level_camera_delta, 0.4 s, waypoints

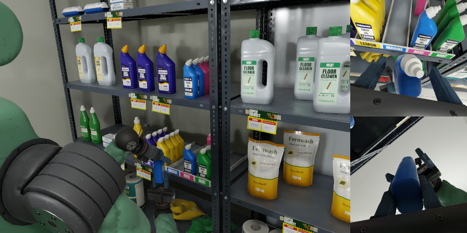R -96 577 1087, 0 -100 0, -95 -1 30, 36. L -87 512 1097, 53 65 55, 72 0 -69, 77. Base. Camera 642, -2 29 96, 100 6 0

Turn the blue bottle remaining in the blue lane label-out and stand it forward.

R501500499500401499464 L499499498506497495500 B500500500
